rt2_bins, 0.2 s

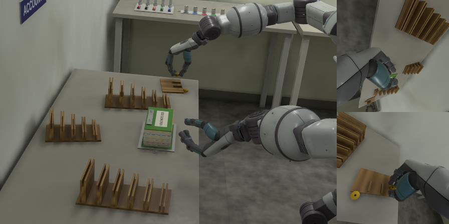R 702 -598 53, 2 0 -100, 98 -18 2, 14, tips 21 40 153, 34 74 155, 9 74 154. L 655 164 150, 80 -59 12, -18 -5 98, 22, tips 21 -37 153, 30 -80 155, 6 -79 155. Base. Camera 710 1671 907, 1 -91 -42, -100 -5 8

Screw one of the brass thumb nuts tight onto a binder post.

0 128 128 138 128 128 128 255 128 128 128 128 128 128 128 128 128 128 128 128 128 128 128 207 128 128 128 128 128 128 128 128 128 128 128 128
